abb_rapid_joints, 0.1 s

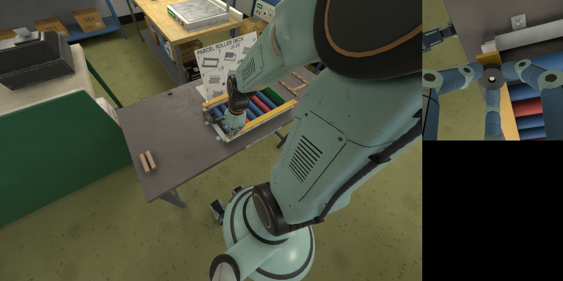R joints 16 1 136 3 35 26, 285 -84 109, 0 -1 -100, 71 -70 0, 23, tips 0 -20 145, 17 9 145, -16 10 146. Torso joints 264. Base. Head -31 60. Camera 30 175 645, 43 -26 -87, -51 -86 0
MoveAbsJ [15.6,0.7,136.1,3.3,35.1,26.3], vmax, fine, tool0;
g_MoveTo 23.2;
Set_thumb [0.0,-20.4,145.4];
Set_index [17.1,9.1,145.4];
Set_middle [-16.3,10.0,145.9];
Set_torso [263.5];
Set_base [0.0,0.0,0.0];
Set_head [-30.9,60.1];

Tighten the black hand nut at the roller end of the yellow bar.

MoveAbsJ [15.4,0.6,136.0,3.3,35.4,43.0], vmax, fine, tool0;
g_MoveTo 8.5;
Set_thumb [0.0,0.7,134.4];
Set_index [-10.9,-3.9,127.4];
Set_middle [10.7,-7.0,125.9];
Set_base [0.1,0.0,0.0];
Set_head [-30.8,60.1];
